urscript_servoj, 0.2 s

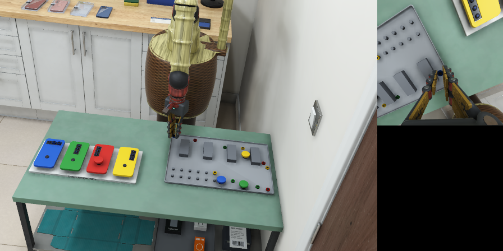R joints -6 17 43 100 2 20 -155, 494 54 90, 0 1 -100, -35 -94 -1, 15. Torso joints 300. Base. Camera 1853 208 1220, -78 -6 -62, -14 99 9
servoj([-0.1071, 0.2885, 0.7520, 1.7439, 0.0317, 0.3505, -2.7051])
rq_move(227)
set_torso([0.300])
set_base([0.000, 0.000, 0.0000])

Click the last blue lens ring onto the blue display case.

servoj([0.0093, 0.3131, 0.7380, 1.7119, 0.0051, 0.3741, -2.6963])
rq_move(255)
set_base([0.000, 0.000, -0.0001])
